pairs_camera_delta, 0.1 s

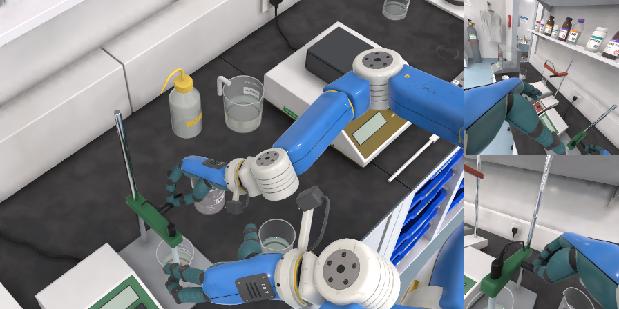R -109 86 1234, -55 64 55, -66 -73 18, 0, tips 16 43 122, 22 52 123, 4 60 125. L -26 127 831, -32 -19 93, 87 -45 20, 96, tips 15 12 123, 21 -106 124, 4 -106 125. Camera 1192, -1 -62 -78

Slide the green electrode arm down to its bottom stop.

R: position x=+1 y=+6 z=+11 rotation rx=+0.1 ry=+0.4 rz=-0.2 thumb thumb_x=+3 thumb_y=+23 thumb_z=-12 index index_x=-2 index_y=-15 index_z=-6 middle middle_x=+1 middle_y=-12 middle_z=-6 | L: position x=+0 y=-1 z=+0 rotation rx=+0.0 ry=-0.1 rz=+0.1
